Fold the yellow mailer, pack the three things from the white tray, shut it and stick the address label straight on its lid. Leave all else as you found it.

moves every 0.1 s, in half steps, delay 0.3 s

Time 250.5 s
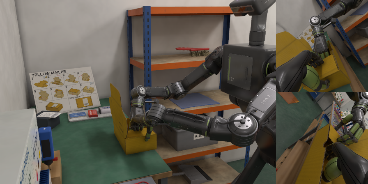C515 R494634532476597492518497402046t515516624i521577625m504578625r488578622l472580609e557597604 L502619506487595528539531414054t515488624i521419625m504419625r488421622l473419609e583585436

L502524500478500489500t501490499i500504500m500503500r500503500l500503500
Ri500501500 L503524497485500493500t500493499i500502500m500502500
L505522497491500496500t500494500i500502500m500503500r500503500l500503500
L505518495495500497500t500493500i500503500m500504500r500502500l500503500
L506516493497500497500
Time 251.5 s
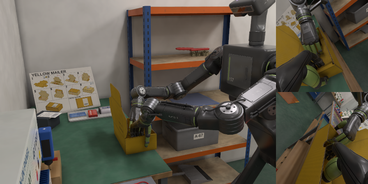C515 R494634532476597492518497402046t515517625i521577625m504577625r488578622l472580609e557598604 L502629504500600500542500409032t515475624i521429625m504428625r488429622l473429609e575578442

L505506495500500500500t500493499i500505499r500502500
Lt500493499i500506499m500505500r500503500
L503504495t500491498i500507499m500505499l500502500
Rt507499500 Lt500490498i500508499m500506499r500503500
Lt501488497i500509498m500507498r500504499l500502500
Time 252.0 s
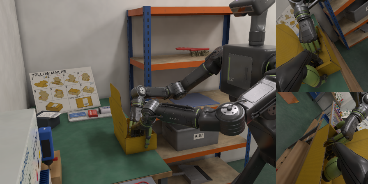C515 R494634532476597492518497402045t515517625i521577625m504577625r488578622l472580609e557598604 L503630503499600499542500409024t515471623i521433625m504431624r488430621l472433609e575578441

Lt501487496m500507498
Lt501485495i500510497m500507498r500504499
Lt501484495l500501500
Lt501483495i500510497m500508498
hold
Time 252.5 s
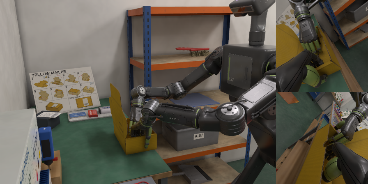C515 R494634532476597492518497402045t515517624i521577625m504577625r488578622l472580609e557598604 L503630502499600499541500409021t515470623i521435625m504433625r487432621l472434609e575578441

Lt501481494i499511497r501504499l501502500
Lt501480494i499512497m501509498
Rt507499501
hold
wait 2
Rt507498500 L503502497t502475490i500514495m500510496r500504499l500502499
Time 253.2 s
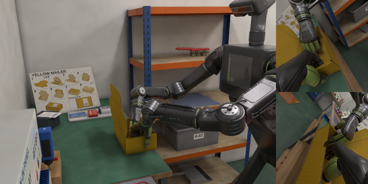C515 R494634532476597492518497402045t515517624i521577625m504577625r488578622l472580609e557598604 L503630502499600499541500409020t515470624i521436625m504433625r488433621l473435609e575578441

L503500497t502473489i500515494
Lt503471488i500517494m500512496
L503498497t503471488r500504499
Lt503471488i499516495r500504500
Lt502472488i499515495m500509497r500504500l500502500
Lt502473487i499513495m500507498r500501500l500501500
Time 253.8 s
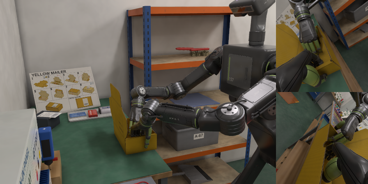C515 R494634532476597492518497402046t515516624i521577625m504577625r488578622l472580609e557598604 L503630502500600499541499409016t515468623i521438624m504436624r488434620l473436609e575578441

Rt507501501 Lt503473487i499515494m500508498r500502500
Rt503504500i500498500m500499500 Lt504471486i499516494m501509497l500501500
Rt502508500i500496500m501498500 Lt504470485i499516493m501509496
Rt501502500i501500500m501500500 Lt504468484i498517493m501510496r500503500
Rt502502500m500501500 Lt504466482i497518492m500511495r500503499l500501500
Ri501501500
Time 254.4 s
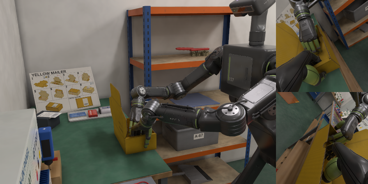C515 R494634532476597492518497402047t514515624i521577625m504577625r488578622l472580609e557598604 L503630501500600499542499409004t515462622i522444624m504441624r488439621l473437609e576578441

Rt503502500 L499498504t505465481i501519491r500504499l501502500
R504508501t504502500 L498500502
R504474501 L498502500500500500500
R504434501t505502501 L500504500498500500500t506465481i496517492m501511495l499501500
R502406500t501500500e475464511
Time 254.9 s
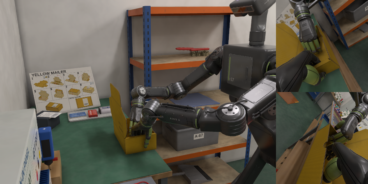C515 R494634532476597492518496402046t513516624i521577625m504577625r488578622l472580609e557598604 L503630501500600499541499409004t514462623i521445624m503442624r487440621l473438609e575578441

R504406499498502500500t499501500i499499500r500499500l500499500
R509422496492510498500t498500500m500499500
R518440492486520497500r500498500l500498500 Li503519491r501504499l500502500
R523462491482526496500t499505500i500498500m500498500r500499500
R523480491480528496500t499500500i501500500m501500500r500498500 L502504498
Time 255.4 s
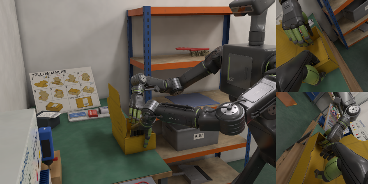C515 R495615532477597491516495401045t516517624i521577625m504577625r488578622l472580609e553592607 L503631502500600498541498409004t513462622i516444624m504442624r487441621l472439609e575578441

R525492489480528496500t500505499i500497500m500499500r500499500
R525496489482530496500t500500499i500499500r500498500l500499500
R525498487482530496500t500505500i500497500m500498500r500499500 Ll500502500
R525498487480528496500t500498500i501500500m500499500r500499500l500498500
R524498485480528496500t500503500i500498500m500499500r500499500
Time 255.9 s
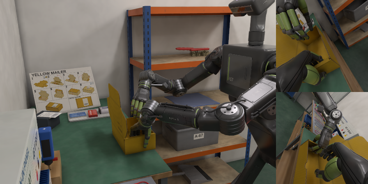C515 R500608529477595480491478403040t515520624i521575625m504576625r488576622l472578609e558595612 L502630501500600498542498409003t515462623i529446624m504443624r488441621l473440609e575578441

R524500485480528496500t500499500i499500500l500498500 Lt507465480i491519490m501511494l501503499
R522502482482528498500t500504500i499498500m500499500r500499500
R523502478482530498500t500499500i500499500m500497500r500498500l500498500
R522502476480530496500t500503500i500498500m500499500 Lt508465481i497519490r500504498l502502499
R522504476480528496500t500499500m500498500
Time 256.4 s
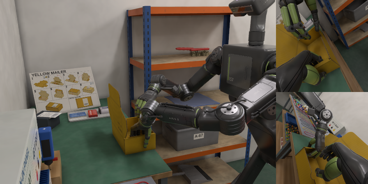C515 R506608526474592470464462415036t515522624i521573625m504575625r488574622l472576609e569603614 L503630501500600498541498409003t514462623i525445624m504443624r488441621l473441609e575578441

R520506474482528496500t500503500i500498500r500499500 Li499519491m500512494
R519506469482530498500t500498500i501500500m500500501r500499500l501499500 Li499518492l501501500
R519506467482530498500t500504500i500498500m500499500
R519506467482528496500t500499500i501500500r500498500l500498500 Lt509466482i503517493
R519508467482528496500t500504499i500497499m500498499r500499500e566528431
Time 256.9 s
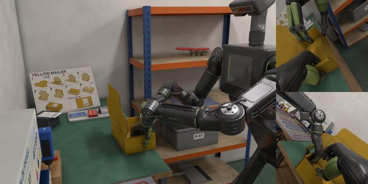C515 R512610519468586461441450437032t515524624i521571625m504572625r488572622l472574609e583615605 L503631501500600498541498409004t514462623i518444624m504443624r488441620l474441609e575578441

R519512469482528496500t500499500i500499500m500498500l500499500e562520440 Ll499501500
R514524472486522499500i499500500e545512465 Li501518491
R507532477492512500500i500501501e526504485
R503522488e511500496
Re502500498 Li502518492m501512493l499502500
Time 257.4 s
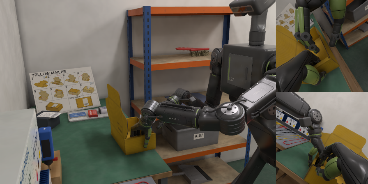C515 R516612510460581456425444465029t515526624i521569625m504570625r488570622l472572609e601624587 L503630501500600498541498409004t515462623i519444624m503443624r488441620l474441609e575578442

R502500500
hold
Lt506466482i496519491l499502499
hold
R500498502
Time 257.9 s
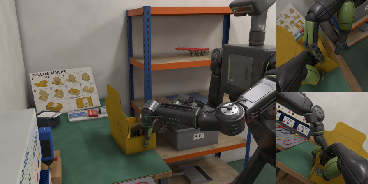C515 R516617508458580456424443468030t515525624i521570626m504570625r488570622l473572609e605625585 L503631501500600498541498409003t517462623i524444624m503443623r488442620l472442609e575578441

R499498504500502500500 Lt504466482i493520490m502512494l501501500
hold
hold
Lt504466482i499519491m500512494
Li500518492l502502499
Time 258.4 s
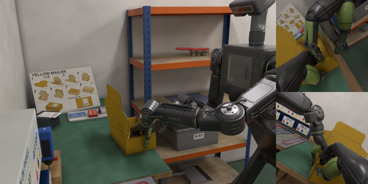C515 R516617508458580456424443469030t515525624i521570626m504570625r488570622l473572609e605625585 L503630501500600498541498409003t517462623i523444624m504444623r488443620l472443609e575578441

R498504500e492498510 Lt503473488i502512495m499510495
R495512503e488496518 Lt503478491i504508497m500509495r500501500l501501500
R495516503e490496518 Lt502482493i502507497m500508496l500499500
R498516502e492498517 L502504500t500485495i500509497
R500514500e493498515 Lt500486495i500508497m501507497
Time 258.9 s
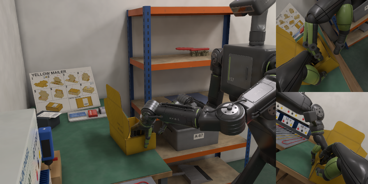C515 R515618508458580456424443469030t515525624i521570626m504570625r488570622l473572609e604624587 L503630501500600498541498409004t516462623i520443624m504443623r488443620l473443609e575578441

R500514500e493498513 Lt500487496i500506498m501506497
R500516500 Lt500487496
Lt499488496m500506497
Ri499497499 Li500505498r501500500
hold
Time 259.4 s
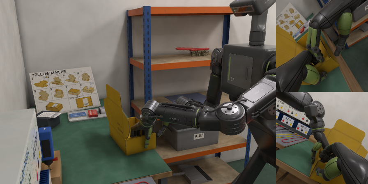C515 R515620508457579455425442469031t515525624i522571626m504570625r488570622l473572609e602624590 L503630501500600498541498409005t516463623i520443624m505443623r488442620l473442609e575578442

Ri499496499 Lt499489496
hold
Ri499495500
Li501505499
Ri499494500
Lt499495498i500502499m500503498
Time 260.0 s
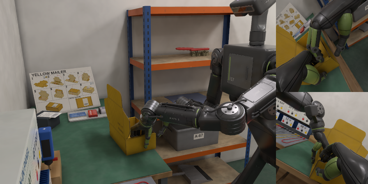C515 R515620508457578455425441470031t515524624i521572626m504570625r488570622l473572609e602624591 L503631501500600498541498409005t516463623i520443625m504443623r489442620l473442609e575578442

R498516500 Lt501500500i499500500m500501500
R498518500i499494499 Lt500502500i499498500m500498500r500498500l500498500
R500520500i499494499 Lt500503500i500497500m500497500r500497500l500497500
R500522500 Lt500502500
Ri500493499 Lm500499500
Li499500500
Ri500492499 Li500501500
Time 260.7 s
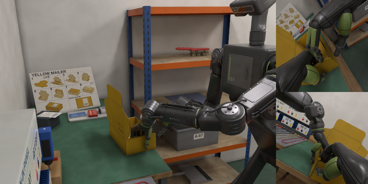C515 R515620508456578455425441470031t515524624i521571626m504570625r488570622l473572609e602624591 L503631501500600498541498409009t516465624i520441625m504441623r489441620l473441609e575578442

Lt500502500i500499500m500499501r500499501l500496500
Ri499491498 Li501498500m500498501r499498501
Lt500503501i501498501l500496500
Ri499490498 Li501498501m500498501
Lr500499500
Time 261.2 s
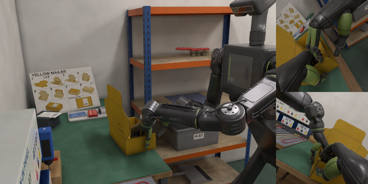C515 R515621508456578455425441470031t515524624i521572626m504570625r488570622l473572609e603624591 L503631501500600498541498409013t516467624i520440625m504439624r488438621l473438609e575578442

hold
R502522500i499489498
R502524502
R502526502
R502526500i499488498 Lt500494500i500506500m500504500r500504500l500504500
Ri499487498
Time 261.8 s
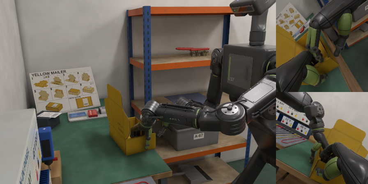C515 R515621508456578455426440470031t515524624i521572625m504570625r488570622l473572609e603624591 L503631501500600498541498409017t515469625i521437626m504437625r488437621l473435609e575578442

Li500506500m500505500r500504500l500504500
Ri499485497 Lt500495500m500505500r500504500l500504500
Lt500500499i500501499m500505500r500504500l500504500
Ri499484497 Lt500495498i500505498m500500499r500507500l500506500
R500524500506500493500 Lt501487495i500508497m500502498r500501500
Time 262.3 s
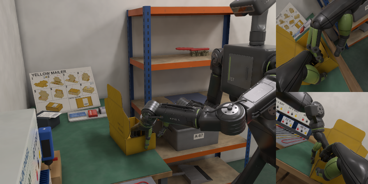C515 R515621508456577454426440470032t515524624i521573626m504570625r488570622l473572609e603624591 L503631501500600498541498409009t515465625i521441626m504441625r488440621l473439609e575578442

Ri499483496 Lt502479492i499511496m500503497r500502499
Ri499483496 Lt502479492m500504498r500504499l500501500
Ri499483496 Lr500503499
Lt502481493
Ri499482496 Lr501504498
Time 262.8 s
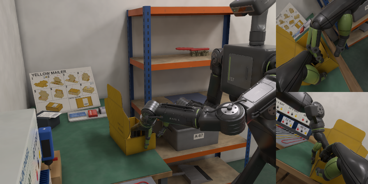C515 R515621508456577454426440470031t515524624i521572626m504570625r488570622l473572609e603624591 L503631501500600498541498409005t515463624i521443625m504443624r487443622l472444609e575578442

hold
Ri499482495
Ri499481495
hold
Ri499481495
R503516503
R505498503
R505472507i499480494
R502444517i499485495
R488434536505504495500t500498500i500504501m500501500r500501500l500501500
R470452561510508492500i501516505
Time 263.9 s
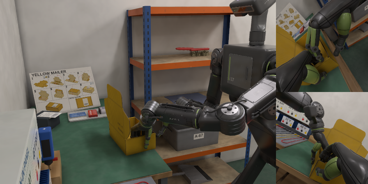C515 R515620509457578455425441470028t515524624i521567625m504570625r488570622l473572609e602624591 L503631501500600498541498409005t516463624i520443625m504443624r488444622l472444609e575578442

R457472577515512489500t500497501i501518505m500503500r500503500l500503500
R453482584517514487500i501513503r500502500l500502500
R451488585517516487500t500497500i500508500m500503500r500503500l500503500
R450490587517516487500i500504500m500502500
R451490585517516487500t500497500i500504500m500503500r500503500l500503500
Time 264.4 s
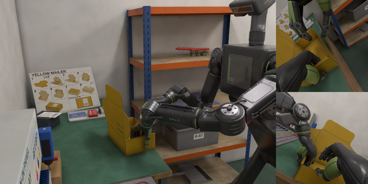C515 R508608524461585466418451470033t515522624i521568625m504571625r488572622l472574609e588619598 L503631501500600498541498409005t516463624i520443625m504443624r488444622l472445609e575578441

R451490585517516487500
R451490585517516487500t500497500i500503500m500503500r500503500l500503500e456464533
R451490585517514487500e456462531
R463490566512512490500e467474519
R485494530
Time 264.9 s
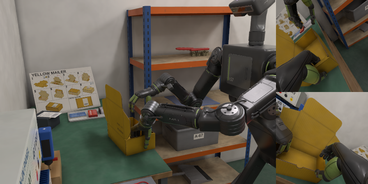C515 R495606546468593483410464476041t515519625i521575626m504575625r488576622l472577609e578613604 L503631501500600498541498409005t516463624i520443625m504443624r488444621l472445609e575578441

R499496504 Lt501482493m501502499
hold
hold
hold
hold
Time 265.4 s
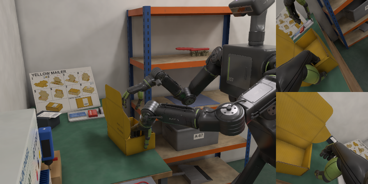C515 R487605560473596494406473480045t515517624i521577625m504577625r488578622l472579609e572608609 L503631501500600498541498409005t516463624i520443625m504443624r488444621l472445609e575578441

R503498497
R503498495
hold
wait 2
Rt500499500i500502500m500499500
Rt500493501i499509501m500490495r500494498l500499500
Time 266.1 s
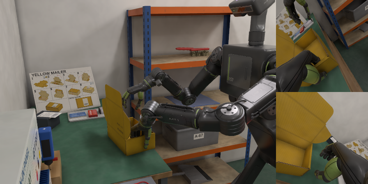C515 R487605560473596494406472480045t515517624i521577625m504577625r488578622l472579609e572608609 L503631501500600498541498409005t516463624i520443625m504443624r488444621l472445609e575578441

Rt500483501i497519501m501475479r501477487l503484497
Rt500476499i495521499m502469460r502466467l506464482
Rt500478498i495519497m502479461r502470452l507461460
Ri497511497m501490473r502484462l504477456
Rm501498487r501496480l502494471
Rm500499493l499502489 Lt500482494i500510497r500504498
Rr500500498l500500498
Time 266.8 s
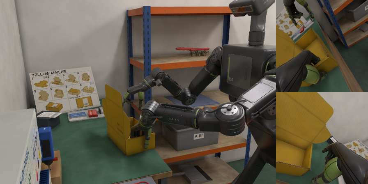C515 R487605560473596494406472480067t515491624i516602625m506545584r490541581l479539582e572608609 L503631501500600498541498409005t516463624i520443625m504443624r488444621l472445609e575578441

Rr500500498l500500498
Rr500501496l500500497
Rr500500498l500500498
Rr500500498
Rr500500499
hold
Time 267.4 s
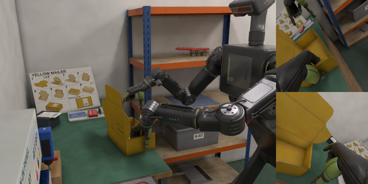C515 R487605560473596494406472480071t515488623i515605624m506543575r490540567l479539560e572608609 L503631501500600498541498409005t515462624i521443626m504443624r487444621l472445609e575578441

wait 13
Lm500502500r501505498
hold
hold
B505498505
B515494513
B526490523
B536487531
B543485538
B548484542
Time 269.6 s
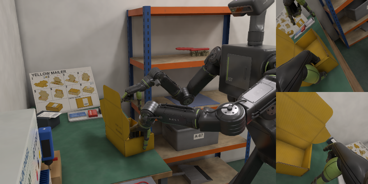C515 R481605555473596493407472477071t515488623i515605624m506543575r490540566l479539560e562608607 L499631497500600498545498411005t515462624i521443626m504443625r487444621l472445609e572578440

B550483544
B549483543
B545484540
B539486534
B531489527
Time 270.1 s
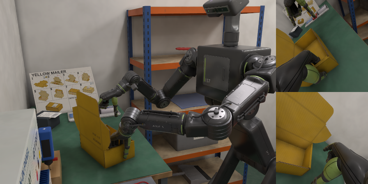C515 R452606533475596489411473464071t515488623i515605624m506543575r490540566l479539560e531608598 L478631478501600498557498418005t516462624i521443626m504443625r487444621l472445609e562578434

B521493518
B509497508
hold
hold
hold
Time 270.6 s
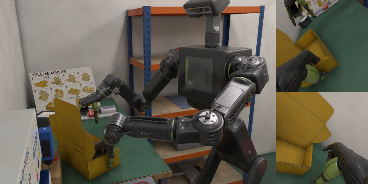C515 R434606514476596487415473455071t515488623i515605624m506543575r490540566l479539560e503608586 L466631463501600499565498424005t516462624i521443626m504443625r487445621l473445609e553578425

hold
hold
hold
hold
hold
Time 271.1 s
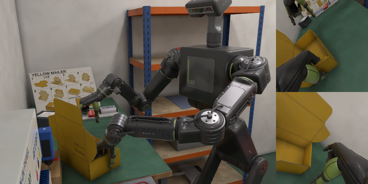C515 R435605515476596487415473455071t515488623i515605624m506543575r490540566l479539560e503608586 L467631463501600498565498424005t516462624i521443626m504443625r487445621l473445609e553578426

L504498501
hold
hold
L502498498
hold
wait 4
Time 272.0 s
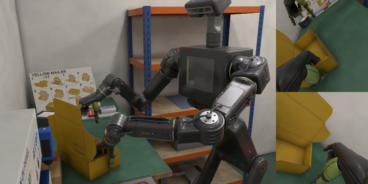C515 R435605515476596487415472455071t515488623i515605624m506543575r490540566l479539560e503608586 L467631463501600498565498424005t516462624i522443626m504443625r487445621l473445609e553578426

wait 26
Lt499483493i500512495
hold
hold
hold
Li498511496
hold
hold
hold
hold
hold
hold
hold
hold
hold
hold
hold
hold
hold
hold
hold
hold
hold
Lm499503499
hold
hold
hold
hold
hold
hold
hold
hold
hold
hold
hold
hold
hold
hold
hold
hold
hold
hold
R506500536498516498500t501501500i500499500 Lt499480492i500513495m501503498r501505498l500501500
R511502574495532497500t501502501i500498501 L503496503500502500500t500476490i499515494m501504498r501505497
R511504588495536497500 L504496519500508500500t500476489i499515494
R511504588495536495500t500502501i500498501 L503498535500516500500t500475489i499516494m500505498l500501500
R509504588495536495500 L502498539500520500500t500475489i500517494r501503498
